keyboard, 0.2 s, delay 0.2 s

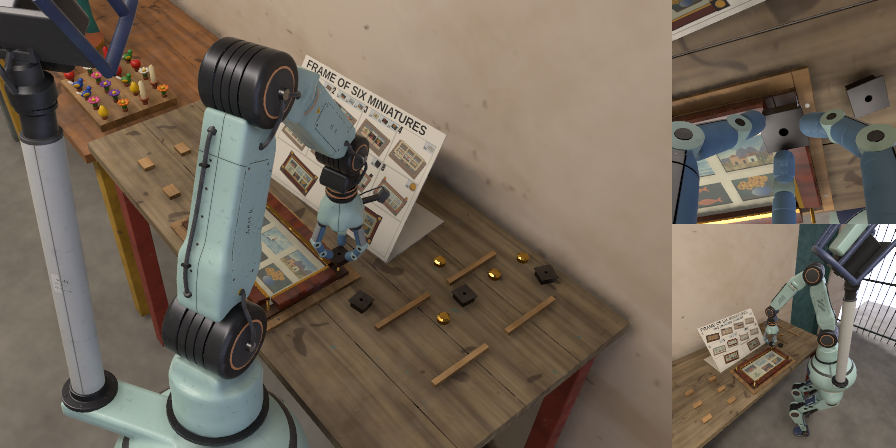R 20 995 972, 0 100 0, -11 0 -99, 31, tips 0 -25 146, 19 12 145, -20 12 145. Base. Camera 1075, 1 69 72, 100 -1 0

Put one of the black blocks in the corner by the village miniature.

> s1 x15
